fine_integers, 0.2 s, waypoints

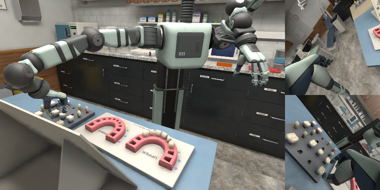R 335 -607 82, -1 0 -100, -77 64 1, 21, tips 13 16 104, 13 62 105, 5 37 62, -8 34 55. L 472 45 230, 0 0 -100, -100 0 0, 81, tips 13 10 103, 18 -89 104, 3 -89 105, -11 -90 102. Base. Camera 933 -408 395, -90 19 -39, 20 98 2
33463,-60693,8151,13261,-28413,-76,2095,1286,1607,10395,1277,6244,10528,544,3681,6240,-849,3382,5531,47173,4501,22987,-22214,22215,42,8060,1261,1027,10332,1775,-8898,10428,337,-8947,10526,-1056,-9014,10208,0,0,0

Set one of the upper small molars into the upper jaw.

33483,-60719,7568,13272,-28396,-7,2086,1303,1608,10388,1292,6177,10521,543,3685,6255,-850,3363,5550,47153,4511,22993,-22217,22222,34,8060,1259,1027,10332,1776,-8897,10428,337,-8946,10526,-1057,-9014,10208,-17,-1,-1
